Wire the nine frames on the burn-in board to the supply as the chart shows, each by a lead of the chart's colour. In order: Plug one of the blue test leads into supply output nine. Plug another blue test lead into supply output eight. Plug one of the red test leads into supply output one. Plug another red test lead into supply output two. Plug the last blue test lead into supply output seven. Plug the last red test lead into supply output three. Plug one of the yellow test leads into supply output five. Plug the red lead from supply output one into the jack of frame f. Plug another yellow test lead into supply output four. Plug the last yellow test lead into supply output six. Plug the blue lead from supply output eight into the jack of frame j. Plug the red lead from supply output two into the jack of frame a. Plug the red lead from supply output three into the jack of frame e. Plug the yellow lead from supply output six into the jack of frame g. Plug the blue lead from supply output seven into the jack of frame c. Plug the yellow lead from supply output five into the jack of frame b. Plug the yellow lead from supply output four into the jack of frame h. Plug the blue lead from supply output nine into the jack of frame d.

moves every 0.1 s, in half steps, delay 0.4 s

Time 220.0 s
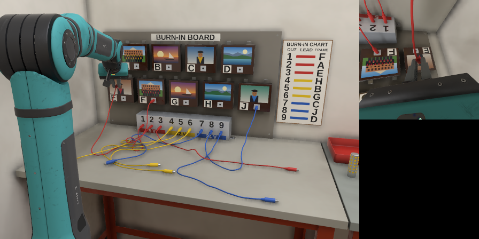C518 R433562565495569572400500493010

R552452556501526499500
R536486548501514499500
R524502536
R513506519
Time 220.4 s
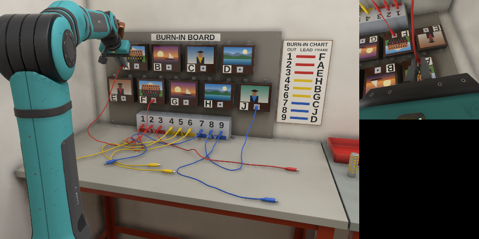C518 R443541566515568572402500521010

R506504509
hold
hold
hold
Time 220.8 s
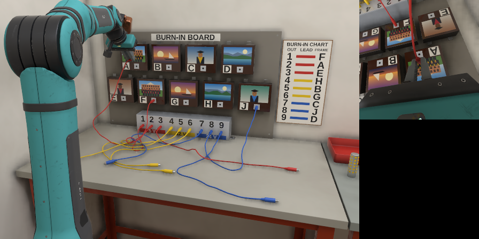C518 R449538574522568570404500529010

hold
hold
R501504499499500501500
R503514500
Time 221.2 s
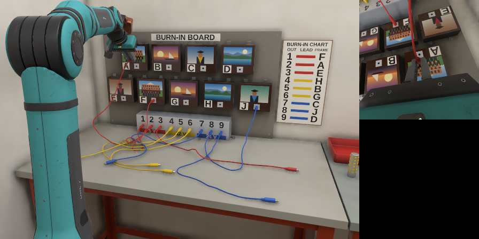C518 R449539575522567571404500529010

R503526503496500501500
R503534506496500501500
R503534509496500501500
R504530510
R506518511
R506508511499500501500
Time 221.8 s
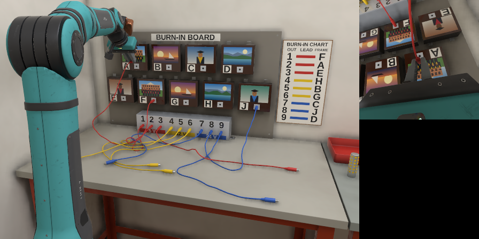C518 R449541575521568570404500529010

R506502511
R504498513
R506498514
R507496516
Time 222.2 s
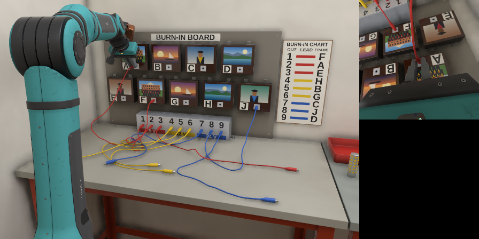C518 R450547577521570569404500529010

R507498518
R508498520
R507498518
R507498516
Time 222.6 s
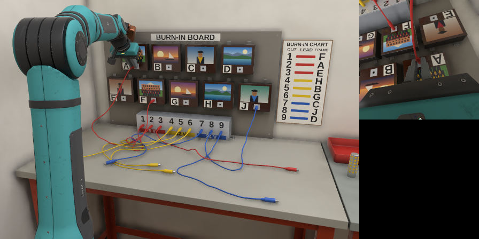C518 R451547580521570568404500529010

hold
hold
hold
R501498501
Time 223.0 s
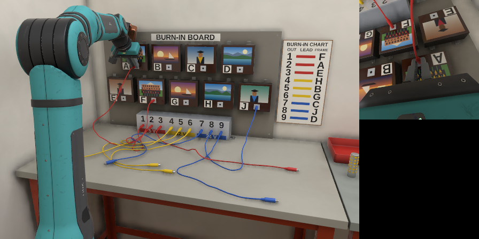C518 R451547582521571567404500529010

R500498494
R499498493
hold
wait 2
R500498494500502500513
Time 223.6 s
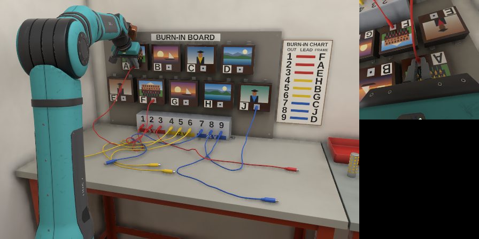C518 R451547582520571567404500529010

hold
hold
R501496496500500500500
R503490492
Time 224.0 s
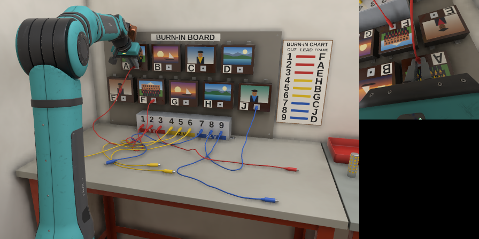C518 R451547582521570568404500529010

R504480482
R520470461500504500500
R543462433500510500500
R572466410500522500500
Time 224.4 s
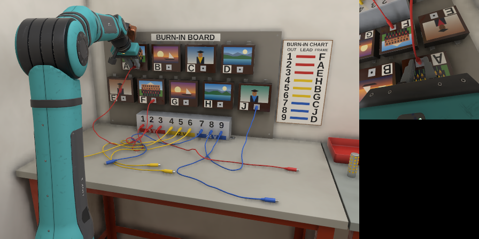C518 R451547581521570568405500530023

R594476396500536500500
R609490391499548501500
R619504392496558501500
R624516395496562501500
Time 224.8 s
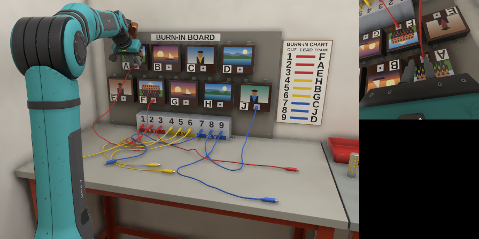C518 R455543575523570567405500533023

R627524398496564501500
R627532401496564501500
R627536404497564500500
R627542407497564500500
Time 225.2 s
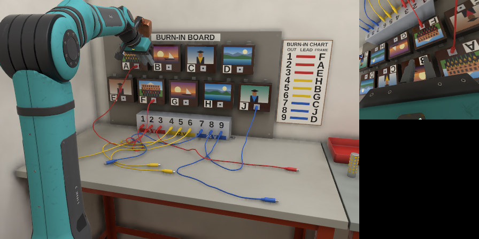C518 R471542559538571559416499555023

R627546409499564499500
R627552412499562499500
R625554414500562497500
R624556415499562496500
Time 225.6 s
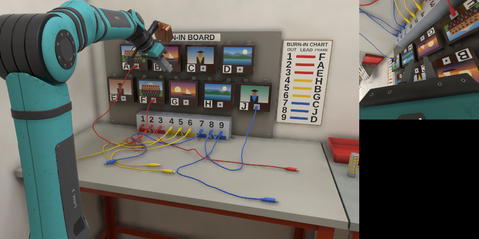C518 R491547544554572542439499580023

R624558415499564496500
R623560416499564496500
R620560416500562494500
R618560418499562493500
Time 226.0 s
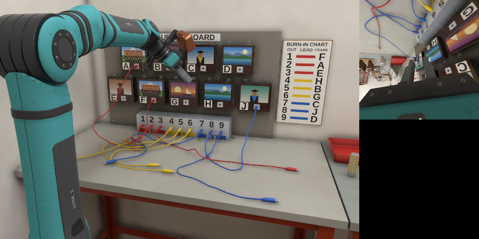C518 R510555530565572522469499595023

R617562416497560494500
R615564418497556497500
R617564419497546497500
R614564419499534499500
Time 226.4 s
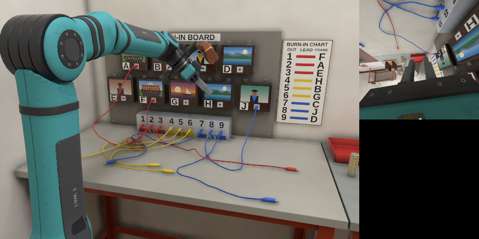C518 R529565517570571499502500600023

R613564421
R613564421
R613566423
R613568423
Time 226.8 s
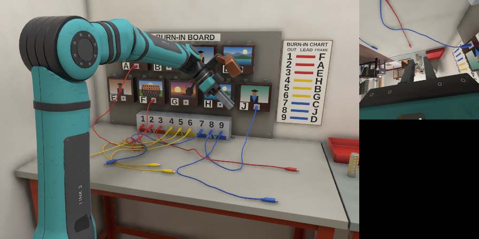C518 R548575504568570478530500595023

R611570425
R607572426
R603572428
R591570436
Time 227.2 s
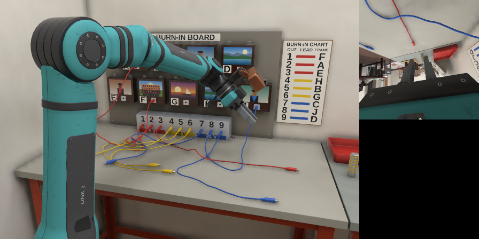C518 R565585492567570474536500593023

R574564447
R554552461
R534538475
R519526485
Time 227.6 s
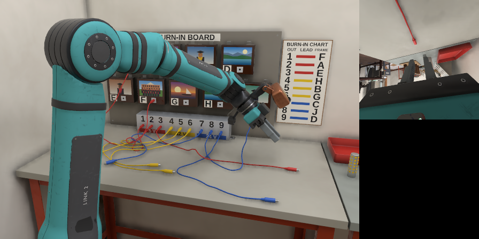C518 R582596481567570474536501593023

R506514494
R500506497
R499500499
hold
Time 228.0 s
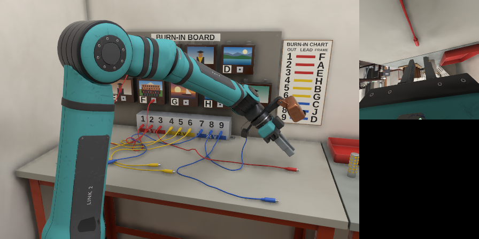C518 R591605474567570474536500593023

hold
hold
hold
hold
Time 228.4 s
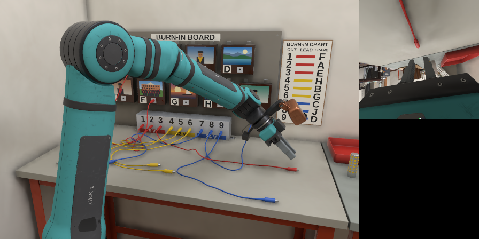C518 R592607474567570474536501593023

R496496501
hold
R494496500
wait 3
R497504500500500497500
R499512501499500493500
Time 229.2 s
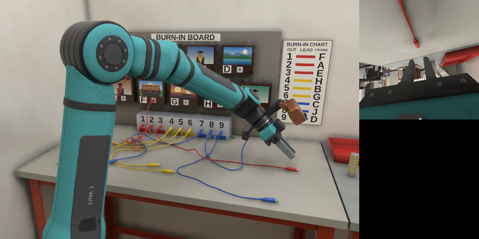C518 R592607474567570474536501593023

R499524501496500487500
R499532501493500479500
R499542501492498477500
R499546501493498479500
R497544500496498484500
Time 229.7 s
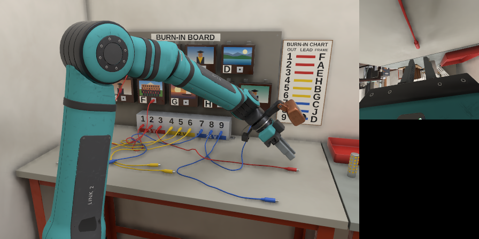C518 R591608474568568474536500593023

R497536500497500491500
R497522500
R497512500
hold
